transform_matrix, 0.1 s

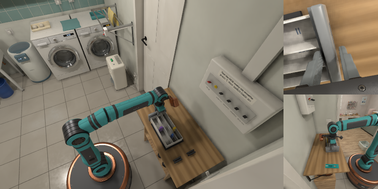R 618 -154 71, 0 0 -100, 33 94 0, 30. Camera 119 -498 1066, 43 44 -79, 71 -71 -1
matrix: -0.943 0.332 0.000 0.618 0.332 0.943 -0.001 -0.154 -0.001 -0.001 -1.000 0.071; gripper: 0.030

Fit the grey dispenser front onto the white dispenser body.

matrix: -0.942 0.336 0.000 0.622 0.336 0.942 0.000 -0.146 0.000 0.000 -1.000 0.094
